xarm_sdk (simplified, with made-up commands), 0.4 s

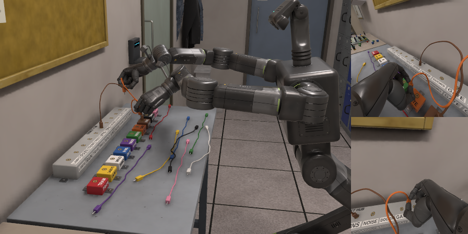R 757 -159 975, 32 48 -82, 88 -47 7, 2, tips 18 34 107, 18 56 109, 7 45 63, -10 42 56, -22 41 51. L 653 -27 919, 55 -19 -81, -43 -90 -9, 2, tips 17 -34 107, 18 -56 109, 7 -45 63, -10 -43 56, -22 -41 51. Base. Camera 296 1335 1376, 14 -94 -32, -99 -15 1
right.set_servo_cartesian([757.1, -158.9, 975.1, 174.9, -35.0, 65.0])
right.set_gripper_position(16)
right.move_thumb(18.1, 33.7, 106.9)
right.move_index(18.4, 56.3, 108.9)
right.move_middle(6.7, 44.7, 63.0)
right.move_ring(-10.0, 42.0, 56.2)
right.move_little(-21.7, 41.4, 51.1)
left.set_servo_cartesian([653.5, -27.2, 918.8, -173.8, -35.1, -29.4])
left.set_gripper_position(19)
left.move_thumb(17.4, -33.6, 106.8)
left.move_index(18.3, -56.3, 109.4)
left.move_middle(6.7, -45.2, 62.8)
left.move_ring(-9.8, -42.7, 56.1)
left.move_little(-21.9, -41.5, 51.4)
base.move(0.0, 0.0, 0.0)

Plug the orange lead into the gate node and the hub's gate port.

right.set_servo_cartesian([789.5, -135.6, 922.5, 177.4, -42.2, 61.2])
right.set_gripper_position(3)
right.move_thumb(19.1, 54.7, 93.9)
right.move_index(23.4, 34.3, 91.9)
right.move_middle(6.7, 44.8, 63.0)
right.move_ring(-10.0, 43.0, 55.2)
right.move_little(-21.1, 40.9, 51.4)
left.set_servo_cartesian([667.5, -40.5, 894.2, -177.4, -41.9, -22.6])
left.set_gripper_position(2)
left.move_thumb(20.5, -53.7, 94.8)
left.move_index(24.3, -34.3, 90.5)
left.move_middle(6.7, -44.5, 62.5)
left.move_ring(-9.9, -42.5, 56.2)
left.move_little(-21.2, -40.6, 52.1)
base.move(0.0, -0.1, 0.0)
